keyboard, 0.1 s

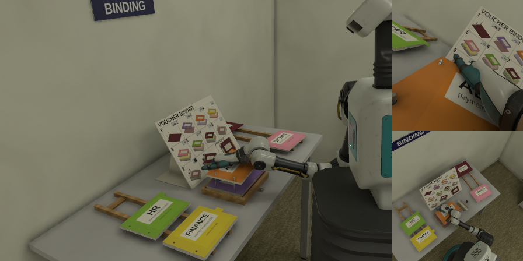R 17 669 1190, -42 91 4, -82 -39 41, 0, tips 64 97 78, 22 45 65, 5 45 62, -13 45 58, -29 46 53. Base. Camera 696, -3 36 93, 100 9 0

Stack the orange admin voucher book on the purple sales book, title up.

> f2 i1
